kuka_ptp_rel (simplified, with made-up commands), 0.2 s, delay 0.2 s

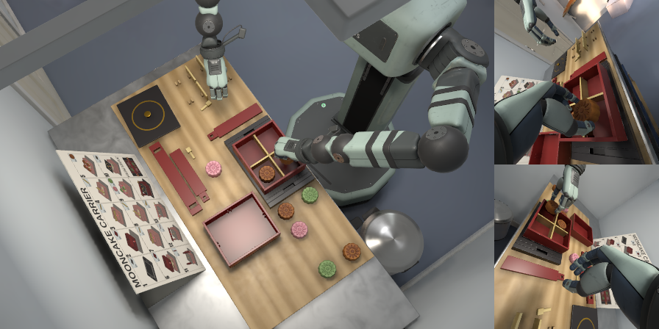R joints 93 71 92 120 57 -4 -91, 443 -221 175, 0 0 -100, 61 79 0, 18, tips 13 24 104, 18 55 105, 4 55 105, -10 56 102. L joints 118 25 39 116 10 1 -76, 434 31 116, 1 0 -100, -33 94 0, 26, tips 13 -12 105, 12 -65 106, 5 -36 61, -9 -34 54. Torso joints 816. Base. Camera 806 310 1351, -21 -26 -94, -72 69 -3

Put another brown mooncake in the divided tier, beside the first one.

R: PTP_REL {A1 0.00, A2 -0.07, A3 -0.01, A4 -0.06, A5 0.01, A6 0.01, A7 0.01}
L: PTP_REL {A1 -2.44, A2 0.17, A3 -0.85, A4 -1.11, A5 -1.74, A6 0.91, A7 -2.01}
L: GRIP(22.6)
L: SET_index({index_x -0.2, index_y 0.9, index_z -0.9})
